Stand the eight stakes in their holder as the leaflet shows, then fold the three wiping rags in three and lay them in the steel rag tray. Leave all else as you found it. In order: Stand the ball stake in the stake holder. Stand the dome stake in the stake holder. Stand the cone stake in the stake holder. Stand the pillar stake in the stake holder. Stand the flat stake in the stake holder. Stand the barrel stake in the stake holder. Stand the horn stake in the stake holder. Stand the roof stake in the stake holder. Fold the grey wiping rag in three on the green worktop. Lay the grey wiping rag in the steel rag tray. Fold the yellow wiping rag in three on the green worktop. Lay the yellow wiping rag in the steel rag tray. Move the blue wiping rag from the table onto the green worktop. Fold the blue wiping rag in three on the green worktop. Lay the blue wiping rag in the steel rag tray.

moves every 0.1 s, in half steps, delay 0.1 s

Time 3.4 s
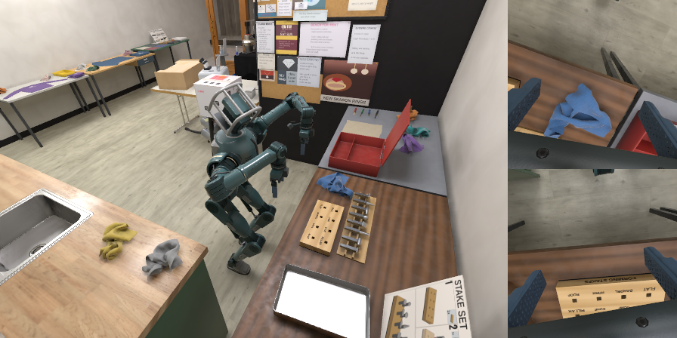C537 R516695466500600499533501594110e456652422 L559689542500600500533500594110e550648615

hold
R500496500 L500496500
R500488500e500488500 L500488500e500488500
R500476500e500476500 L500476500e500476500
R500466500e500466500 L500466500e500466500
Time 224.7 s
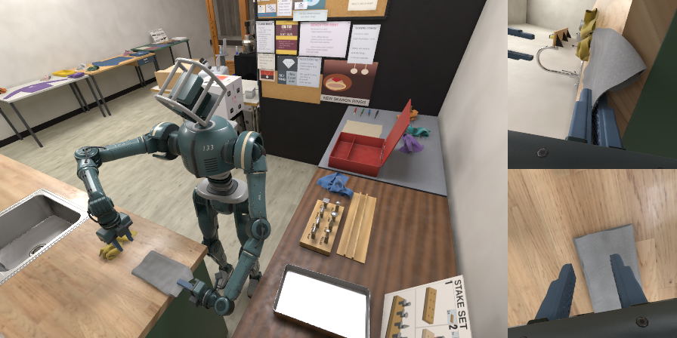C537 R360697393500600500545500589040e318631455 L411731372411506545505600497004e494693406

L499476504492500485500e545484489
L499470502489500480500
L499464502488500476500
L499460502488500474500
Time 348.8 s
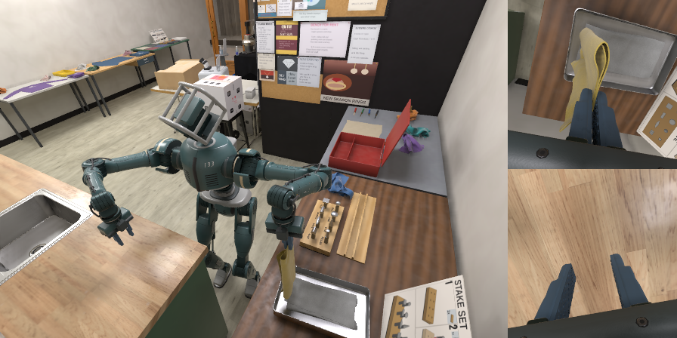C537 R358697400500600500545500589041e313650461 L519672368513599495593486467003e552647427

hold
hold
hold
hold
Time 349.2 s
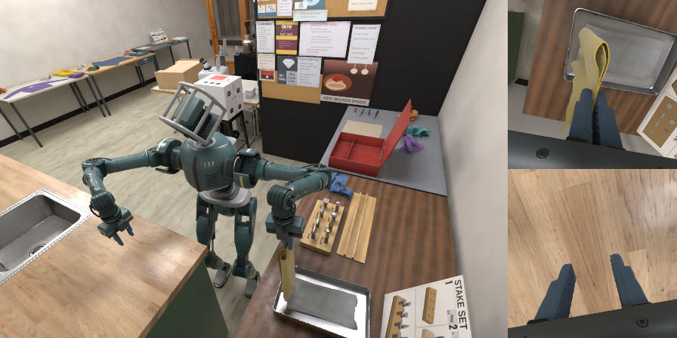C537 R358697400500600500545500589041e313650460 L519672368513599495593486467003e552647427

hold
hold
L500508500
L499516502
L499526504502500501500
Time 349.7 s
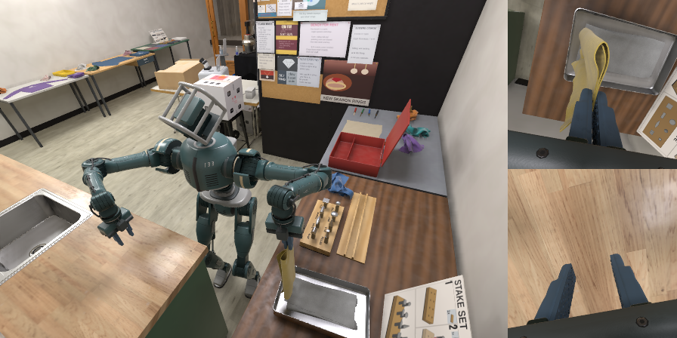C537 R358697400500600500545500589041e313650461 L519673368513599495593486467003e553648427

L499532504
L499540502500500502500
L502546501
L516548498501500504500
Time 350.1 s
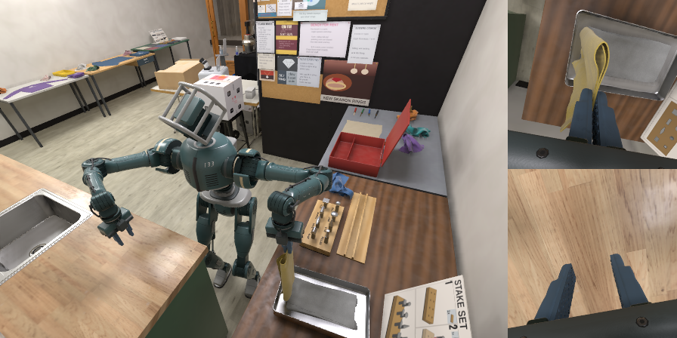C537 R358697400500600500545500589041e313650461 L519679369512599496593487466003e554651428

L529546491501500504500
L536544487501500504500
L537542485
L539540484500498502500
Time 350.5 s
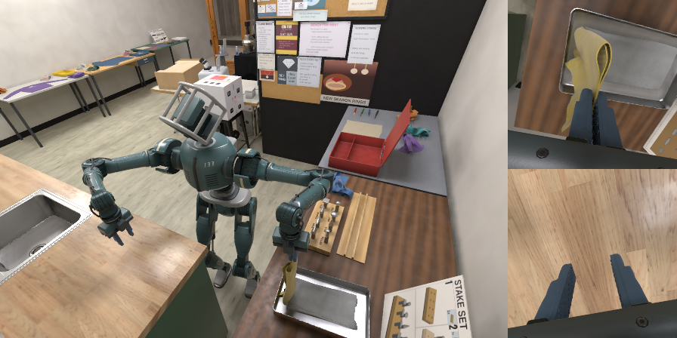C537 R358697400500600500545500589041e313650461 L525691367509600497594491466003e556658432

L541540484500498502500
L542542486500500502500
L542542486500500502500
L541540484500500502500
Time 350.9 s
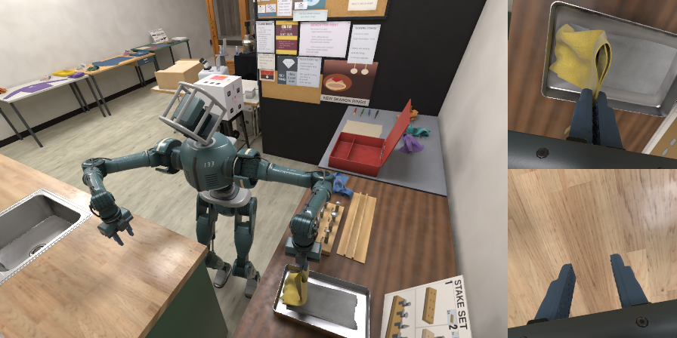C537 R358697400500600500545500589041e313650461 L534700364507600498594493467003e558661434

L541540484500500502500
L541542484499500502500
L541542484499500504500
L542542486501500504500
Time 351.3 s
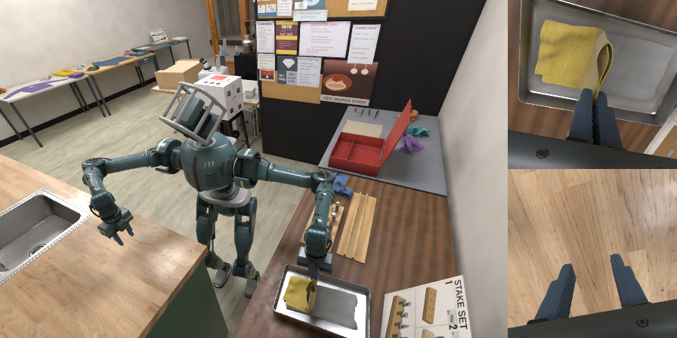C537 R358697400500600500545500589041e313650461 L543708361505600498594495467003e558662435

L540542486
L539542484500500502500
L541542484
L541542484500500502500
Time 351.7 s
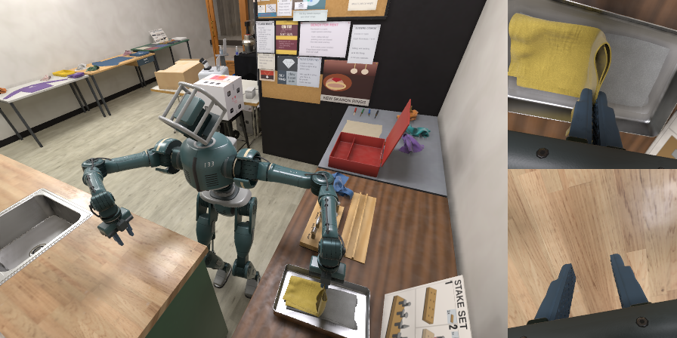C537 R358697400500600500545500589041e313650461 L553719358502600500594498466003e557662433

L541540484501500504500
L542540486
Re500498500 L540538486e488504476
L538534487500498502500e488506474
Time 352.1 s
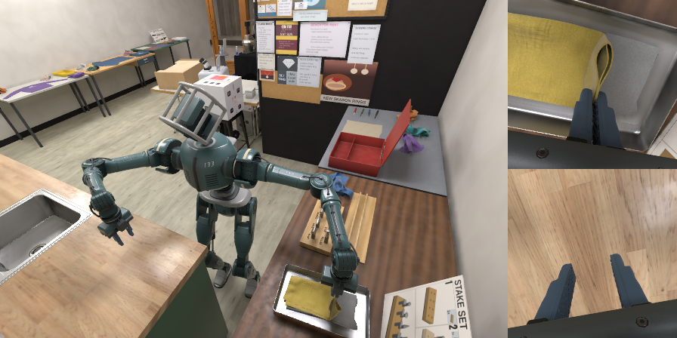C537 R358697400500600500545500589041e313650461 L561727355500600500594500466003e555661429

L534532488
L530528487
L528526489500500502500
L525524492
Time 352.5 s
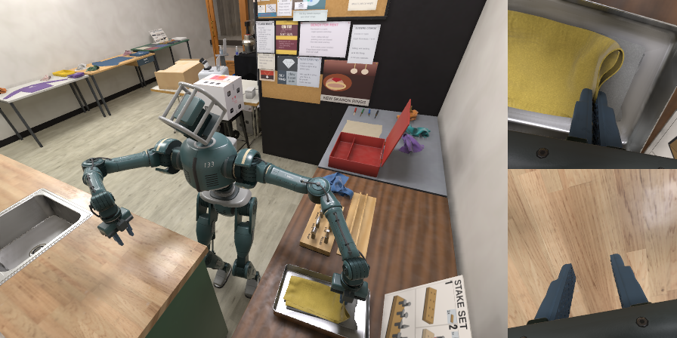C537 R358697400500600500545500589041e313649461 L569735352498600501594502467003e551662421

L521520493
L517516494500500500500
L513514495
L509510496
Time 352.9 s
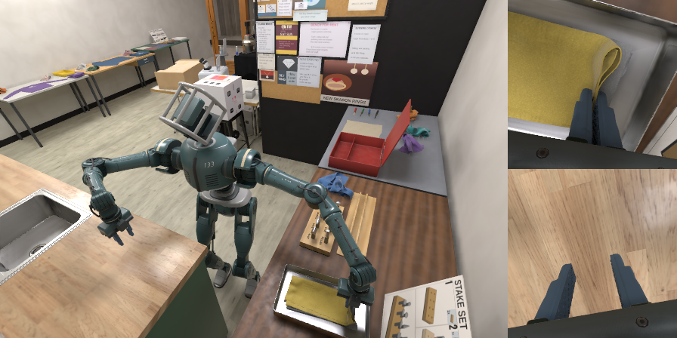C537 R358697400500600500545500589041e313649461 L573739351497600501594503467003e548664417

L505506497500500502500
L504504499
hold
hold
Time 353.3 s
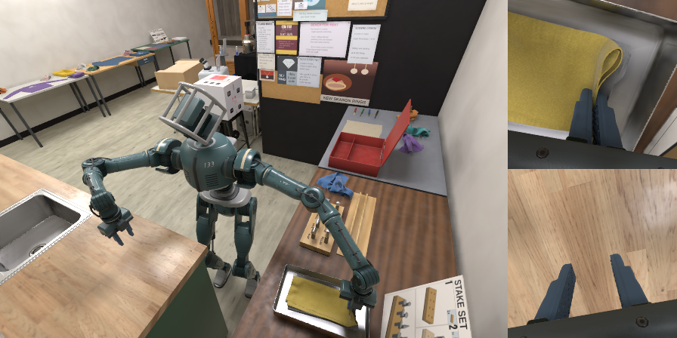C537 R358697400500600500545500589041e313649461 L575741350496600501594504466003e546665415

hold
L502500500500500500525
L504498499
L504498499
L503496497
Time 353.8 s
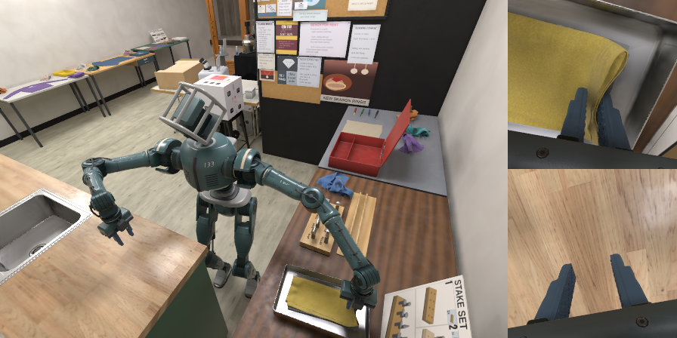C537 R358697400500600500545500589041e313649461 L575741350496600501594504466022e546666414

L501494498
L500492500500500498500
L506484499499500496500
L510476498499500496500
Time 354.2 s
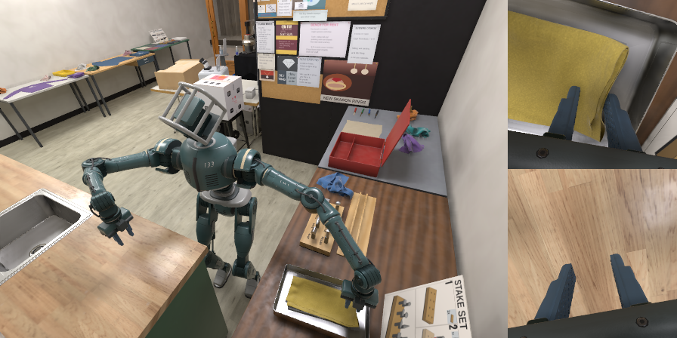C537 R358697400500600500545500589041e313649461 L576740350497600501594503466028e546665415

L507466496
L504460499500500498500
L499456502
L491454504500500498500
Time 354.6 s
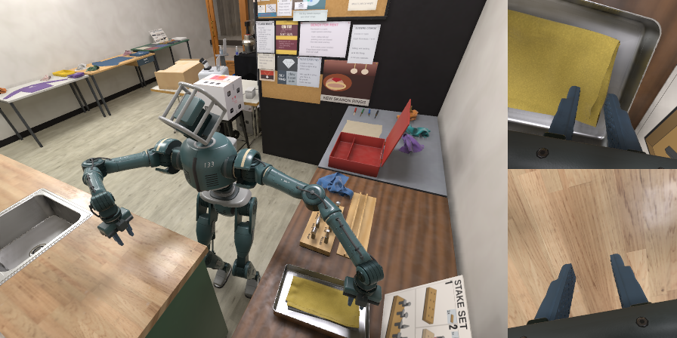C537 R358697400500600500545500589041e313649461 L577732349499600501594501466028e547663416

L487454505
L485456508
L484456510
L481456513
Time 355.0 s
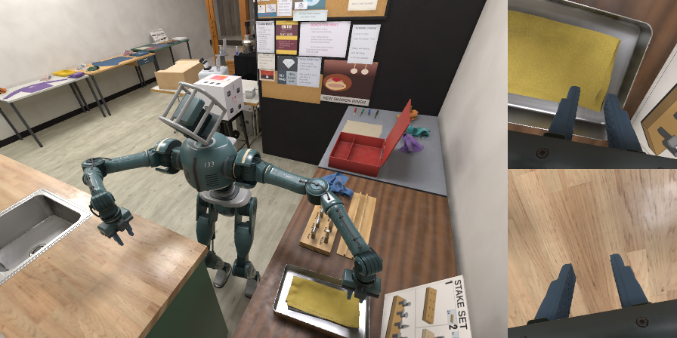C537 R358697400500600500545500589041e313649461 L575722351500600500594500467028e551660421

L481458517
L480460517
L480460517
L480460517
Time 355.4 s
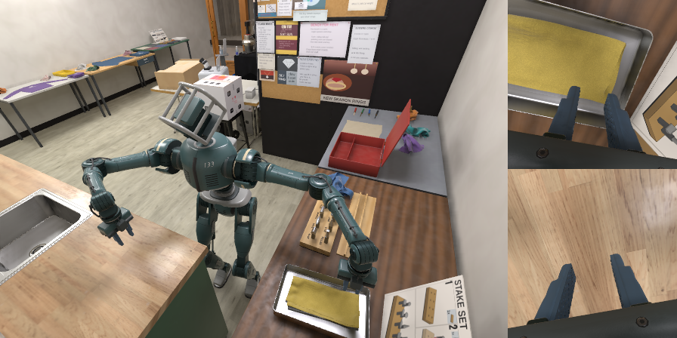C537 R358697400500600500545500589041e313649461 L571713354500600500594500467028e554659427

L480460517
L480460517
L481464517
L483468514
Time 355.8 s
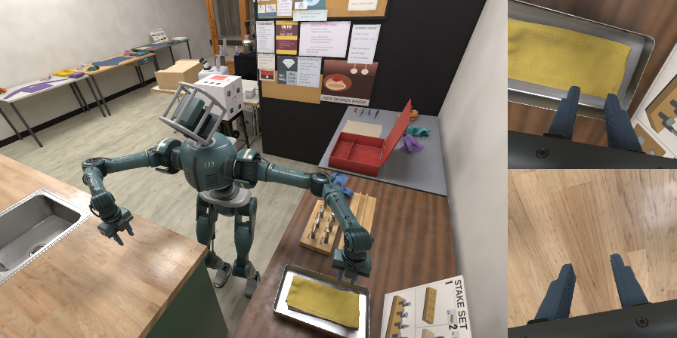C537 R358697400500600500545500589041e313649461 L566704358500600500594500467028e556660431

L488474511
L490480509
L491484506
L495490503
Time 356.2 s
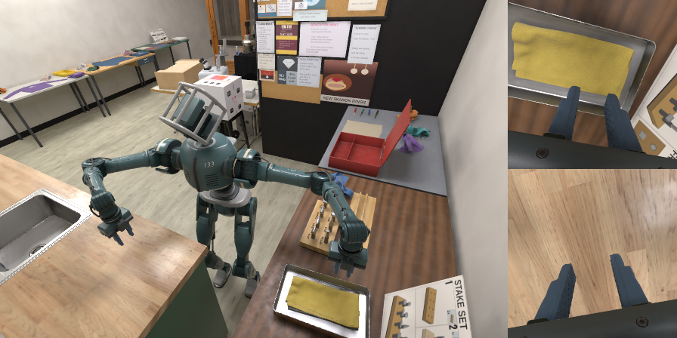C537 R358697400500600500545500589041e313649461 L563697360500600500594500467028e557660433

L499496502
hold
L500500500
hold
L500500498500502500500
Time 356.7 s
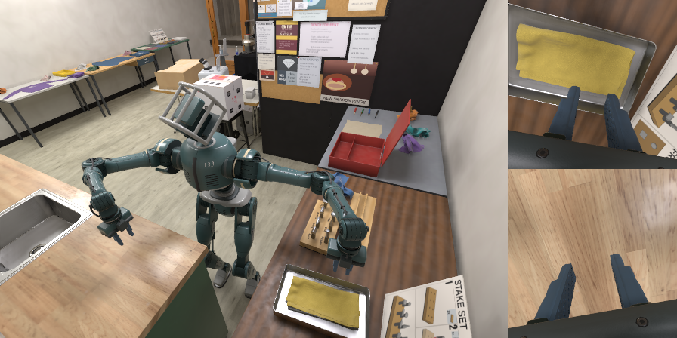C537 R358697400500600500545500589041e313649461 L562696361500600500594500467028e557660433

L497498497500504500500
L490494492498510499500
L479488482497522497500
L469482473499534494500
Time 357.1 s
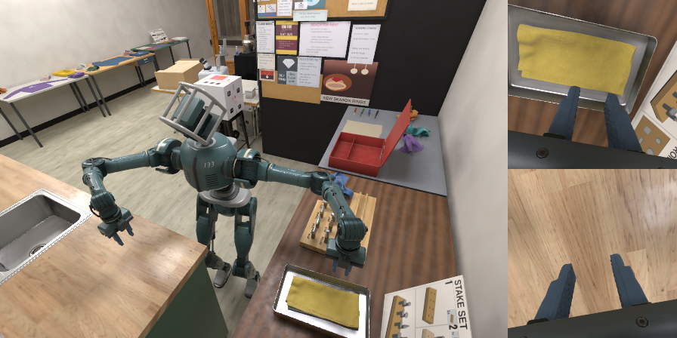C537 R358697400500600500545500589041e313649461 L561695359501600499592499461028e557660433

L457478465499544494500
L443476460496554493500e480470468
L427474456498564490500e475470463
L412474451498574490500e466468453
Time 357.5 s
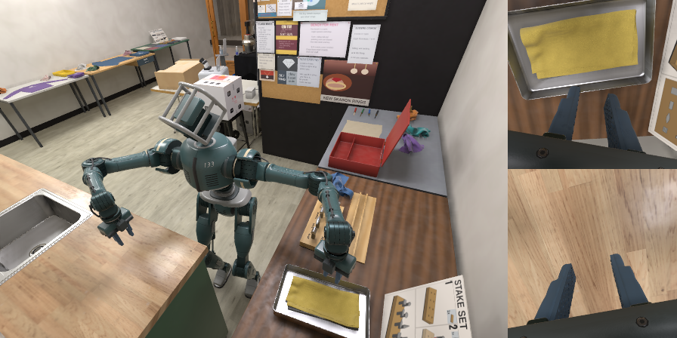C537 R358697400500600500545500589041e313649461 L548689350506600496566493425028e552654424

L397482451500582490500
L386482454502588489500
L370490458503596489500
L358498465504600491500
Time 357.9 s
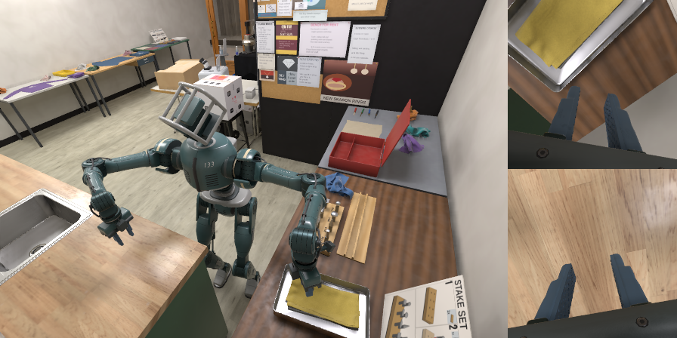C537 R358697400500600500545500589041e313649461 L522686339510599492504492400028e541647412

L350506475506602492500
L346514486508604492500
L345522497507604494500
L343526507509602496500
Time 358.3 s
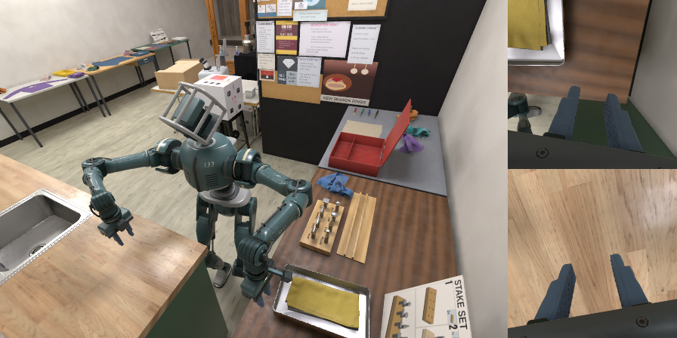C537 R358697400500600500545500589041e313649461 L488689334509599491431499428028e526645400

L349530520509598496500
L357534531510594498500
L369534538510588500500e434510473
L382532541509578502500e439506480
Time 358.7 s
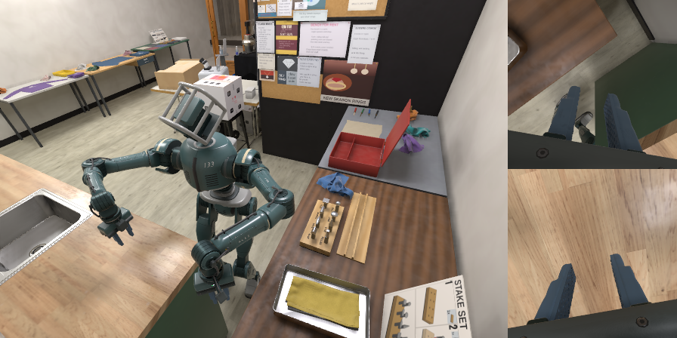C537 R358697400500600500545500589041e313649461 L456696340505600494400505492028e510647392

L397530542507568504500
L413528542509560502500
L429522538507550502500
L446516532505536503500
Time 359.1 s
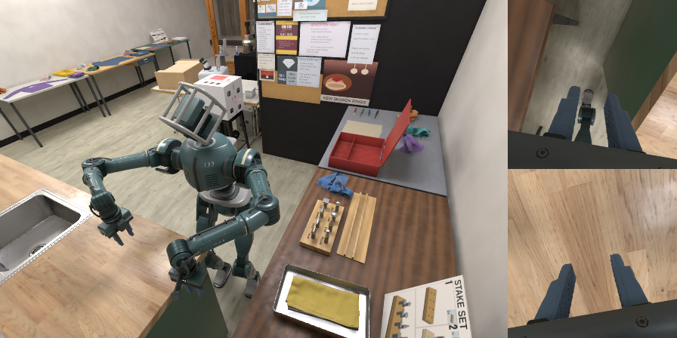C537 R358697400500600500545500589041e313649461 L437702347502600498406503534028e501649389

L466510523503524503500
L482506513502514501500
hold
hold
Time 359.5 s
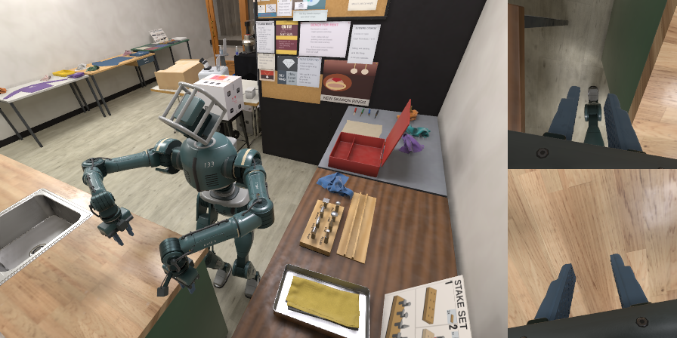C537 R358697400500600500545500589041e313649461 L431704352500600500413500549028e496651388

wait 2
B500500501
B497502507
B493504517
B489506528
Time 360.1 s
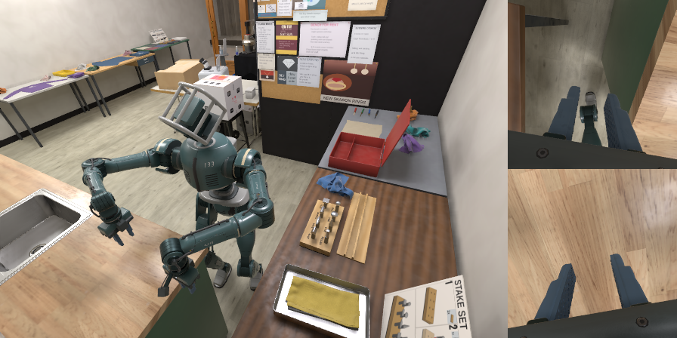C537 R359697399500600500544500590041e315649459 L433704352501600500412500548028e500651391

B485509538
B482511547
B479512555
B475513562
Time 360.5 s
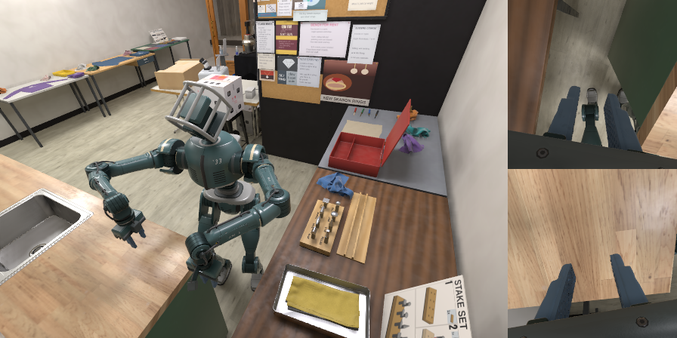C537 R378697396500600500532500595041e328649448 L458704358500600500407500536028e521651407

B473515567
B471516572
B470516576
B469516578
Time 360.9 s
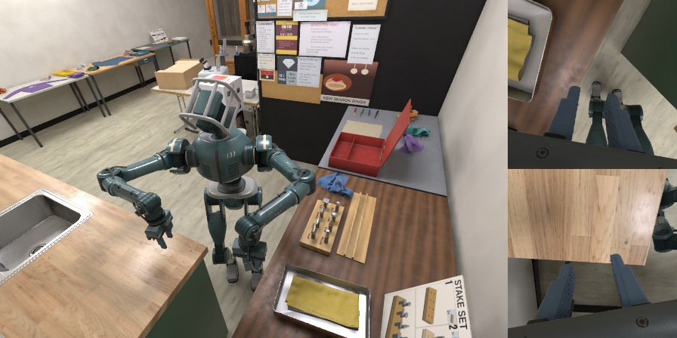C537 R406697395500600500514500599041e344649439 L491704373500600500402500518028e541651429

B469516577
B469516576
B471516574
B473515569
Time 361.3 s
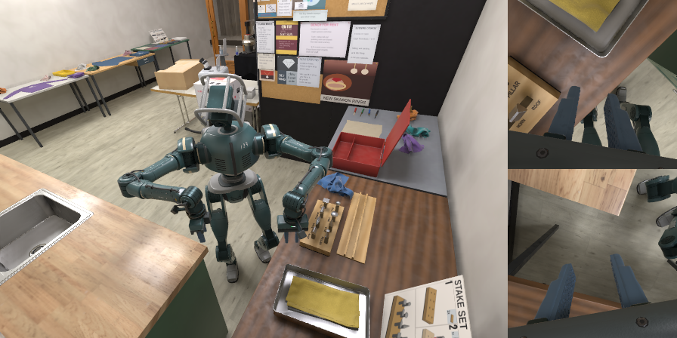C537 R441697402500600500490500600041e371649430 L529704401500600500400500494028e565651467

B475514564
B477512557
B480511549
B484509540
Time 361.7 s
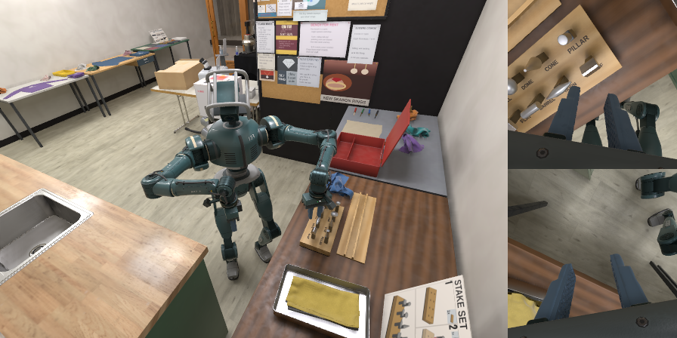C537 R469697415500600500471500596041e394649427 L555704431500600500403500474028e577651503

B488507531
B492505521
B497503511
B500502507
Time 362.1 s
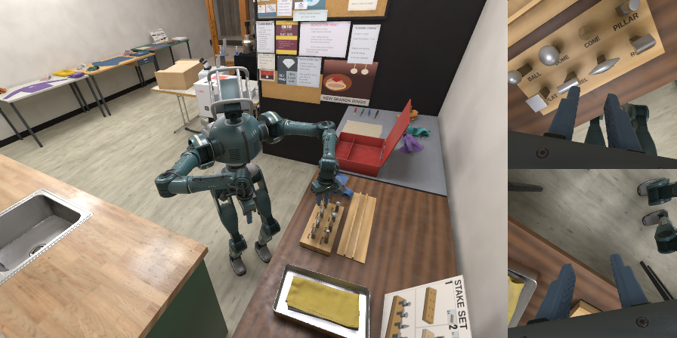C537 R482697423500600500461500592041e407649428 L566704448500600500407500464028e580651522

B501504513
B501508525
B502512539
B502515550
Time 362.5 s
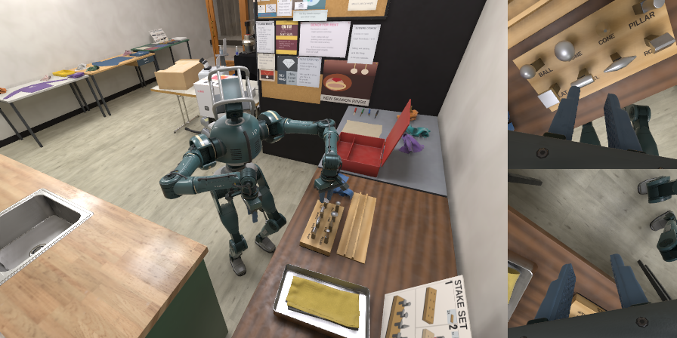C537 R491697425500600500456500590041e418649425 L573704455500600501409500459028e584651532

B503518559
B503520566
B503522571
B503523574
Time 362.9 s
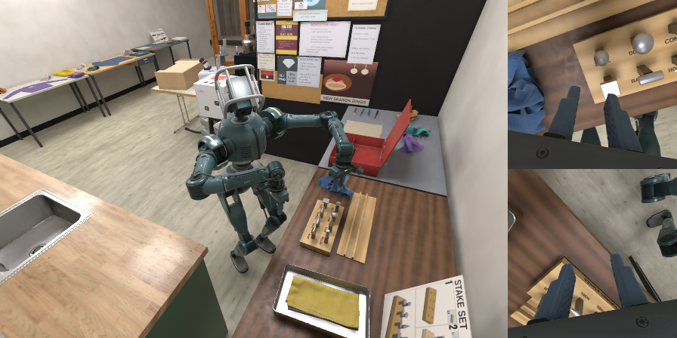C537 R516697435500600500442500581041e442649423 L593704477500600500416500445028e591651553

B503522573
B502521570
B502520566
B503518559
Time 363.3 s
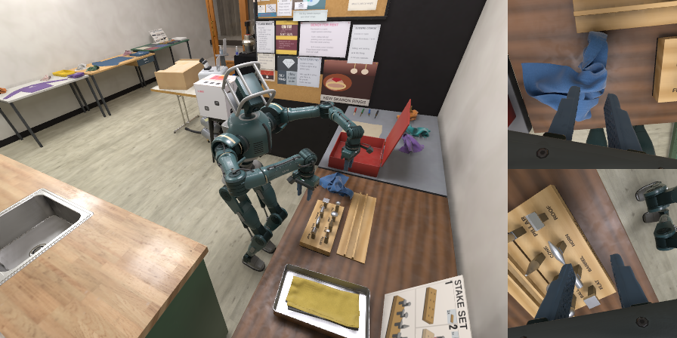C537 R548697455500600500425500566041e478649427 L613704514500600500431500428028e594651586

B503515549
B502512538
B501508526
B500503513
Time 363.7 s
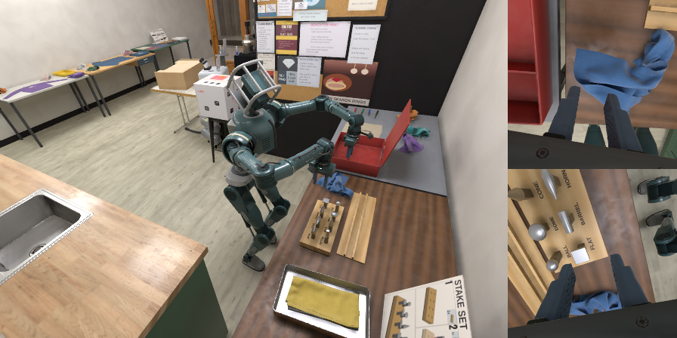C537 R568697473500600500416500554041e503649434 L623704541500600500443500418028e592651610

hold
hold
hold
hold
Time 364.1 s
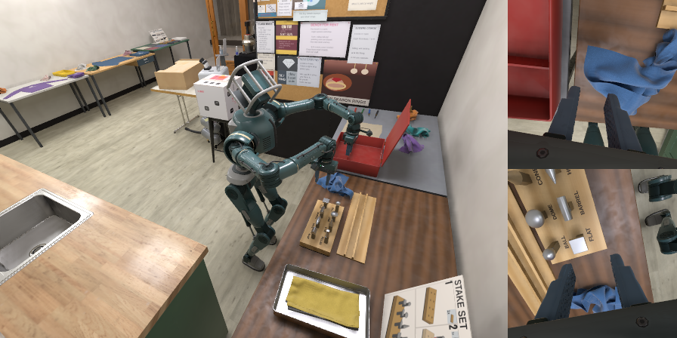C537 R570697475500600500414500552041e506649435 L623704545500600500445500417028e591651613

hold
hold
R500500502 L500500500500500500512
R504502509 L500506500
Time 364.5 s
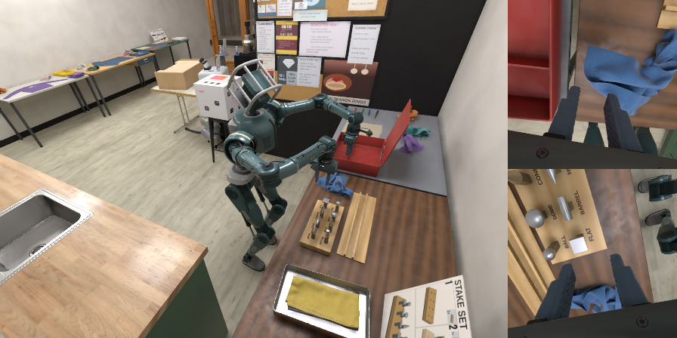C537 R570697475500600500414500552041e506649435 L623704545500600500445500417029e591651613

R507506521500502500500 L500512498
R512510534500504500500 L501518498
R515512546500506500500 L501524498
R520514555500508500500 L501530496
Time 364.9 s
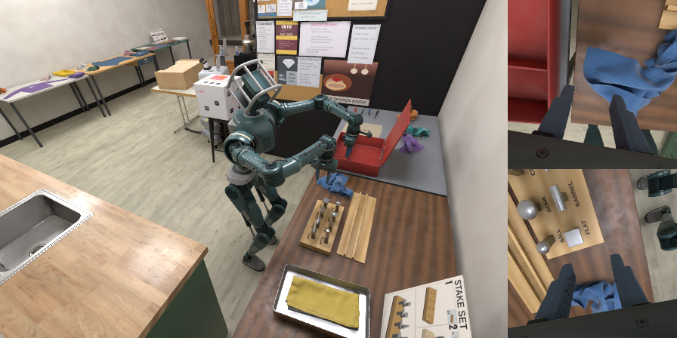C537 R572698481500600500416500554041e509650437 L623707545500600500445500417040e592652613

R523518562500508500500 L501532496
R524522564500506500500 L501534496
R522526565500506500500e546502536 L501536496
R521528563502508500500e542502535 L501536494
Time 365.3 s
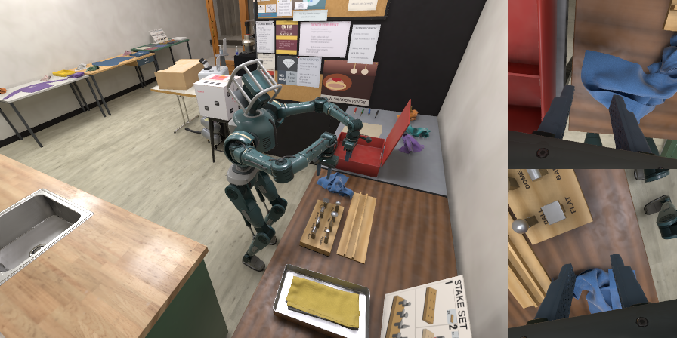C537 R576703495500600500419500558041e519651443 L624714544500600500445500417040e592656612

R521532561502508500500 L499536494
R520538557500506500500 L501536496
R520544555500506500500 L501536498
R517548552500506498500 L501534496
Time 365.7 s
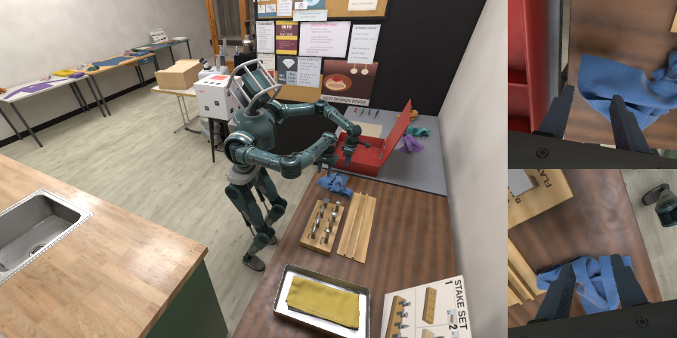C537 R581710509500600500422500562041e528653452 L624722543500600501445500417040e592660610

R516550548500506500500 L501534494500502500500
R514552542500506500500 L501536494
R513556536500506500500 L501536496e500510492
R511558530e516522525 L501532496
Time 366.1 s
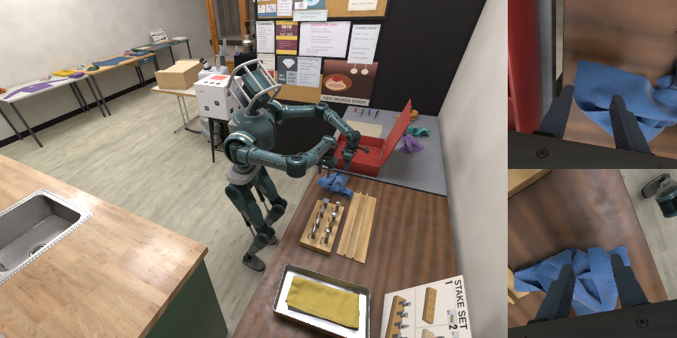C537 R584722519499600500425500566041e535659460 L624730541500600501444500417040e592664609

R508554523501504498500 L501528496
R506546515 L501524498
R503538512500502500500 L501520498
R502528508 L500516498
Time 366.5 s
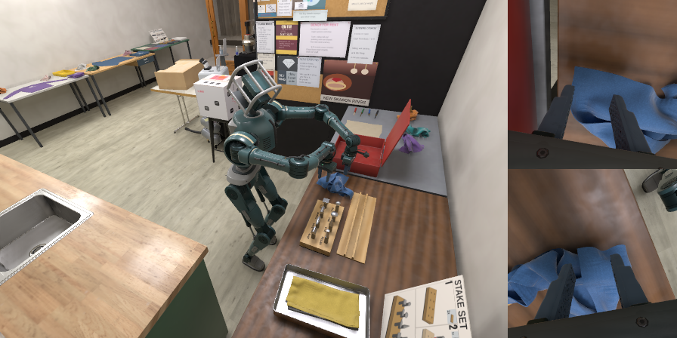C537 R585734524500600500427500568041e538665466 L624737541500600501444500417040e592667607

R501518504 L500510498
R500508502
hold
hold
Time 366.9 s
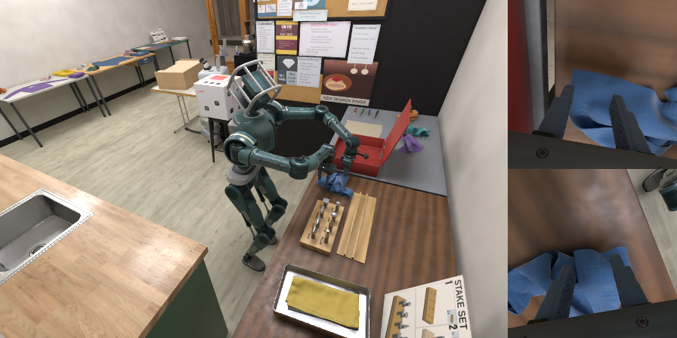C537 R585737525500600500427500568041e539667466 L624738540500600501444500417040e592668607

R502502500500504500500 L500502500
R501504498500508500500 L500506500498498500500
R501506498500512500500 L500510500
R501508498500516500500 L502514500500496500500
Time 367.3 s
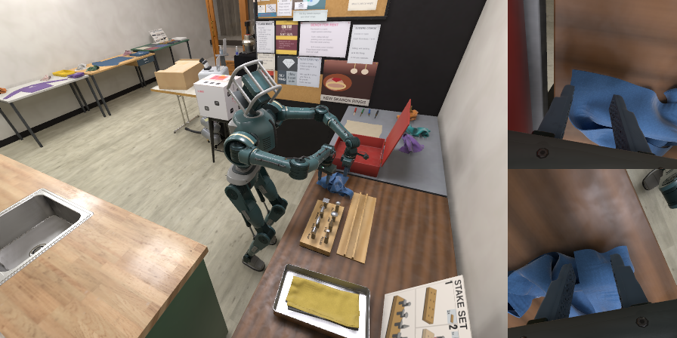C537 R586737524500600500430500571041e539667466 L624739540500600500445500417040e592668607

R501510498500518500500 L502516500
R501510498500518500500 L500516500500496500500
R501510498500520500500 L502514500
R501510498500520500500 L502514500500498500500
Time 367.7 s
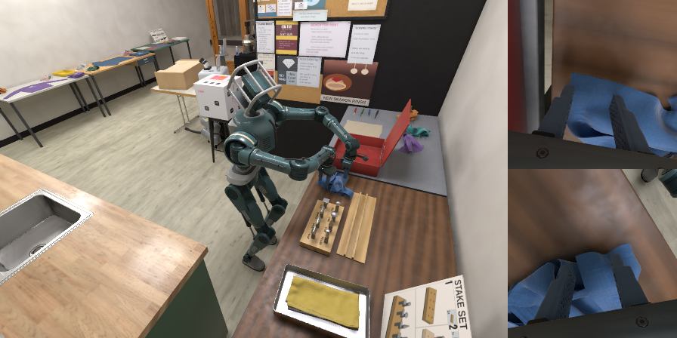C537 R586740524500600500442500581041e539669466 L624743540500600500447500415040e592670606

R501510498500518500500 L500516500500498500500
R501510498500518500500 L500516500
R501510498500516500500 L500516500
R501512498500514500500 L500514500
